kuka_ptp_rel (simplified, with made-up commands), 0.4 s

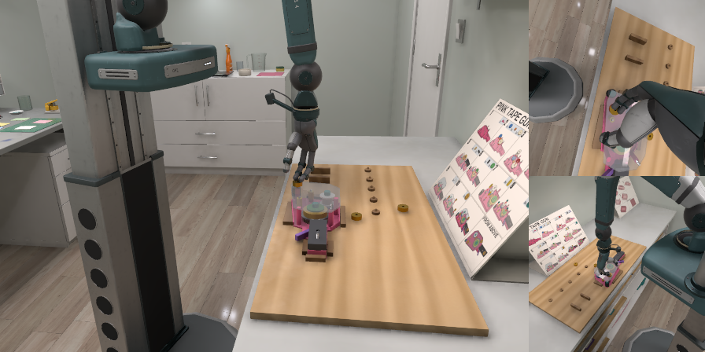R joints -20 53 120 7 -57, 389 97 113, -14 -59 -80, 19 78 -60, 49, tips 15 14 124, 24 78 125, 6 79 125. Torso joints 836. Base. Camera 771 -843 493, -41 84 -36, 90 43 -3

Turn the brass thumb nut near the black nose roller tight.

PTP_REL {A1 2.62, A2 -0.17, A3 1.28, A4 -1.23, A5 48.55}
GRIP(57.4)
SET_index({index_x -0.1, index_y 1.6, index_z -0.6})
SET_middle({middle_x -0.1, middle_y 1.5, middle_z -0.3})
